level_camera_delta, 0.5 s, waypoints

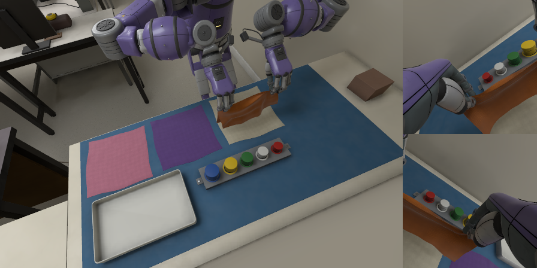R 39 499 433, 3 100 -7, 34 -8 -94, 0, tips 13 53 119, 22 55 125, 4 59 124, -13 55 122. L 207 499 494, 3 100 -7, -34 8 94, 0, tips 16 -47 122, 20 -60 126, 4 -60 123, -13 -55 122. Base. Camera 674, -7 84 53, 100 9 0

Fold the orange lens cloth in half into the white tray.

R500500500t504506497i499491497m500498499r500500500 L499500500t502488495i500513496m500502499r500500500 B501480500
